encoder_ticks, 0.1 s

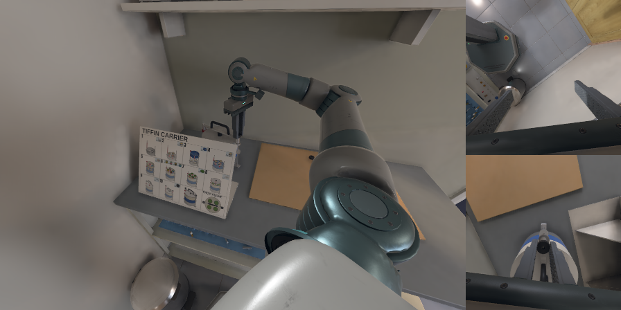R joints 90 74 -77 107 -86 103 -150, 513 -489 1069, 0 -1 -100, -7 100 -1, 24. L joints 61 127 -39 129 121 -99 12, 198 554 1193, 0 0 -100, 0 100 0, 128. Torso joints 728. Base. Head -45 41. Camera 111 -59 1461, 53 -53 -66, -70 -71 0
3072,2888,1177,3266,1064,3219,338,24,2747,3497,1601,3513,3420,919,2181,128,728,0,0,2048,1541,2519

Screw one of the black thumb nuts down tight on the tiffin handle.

3089,2891,1154,3265,1070,3208,640,17,2744,3496,1606,3511,3422,917,2181,128,726,0,0,2048,1541,2519
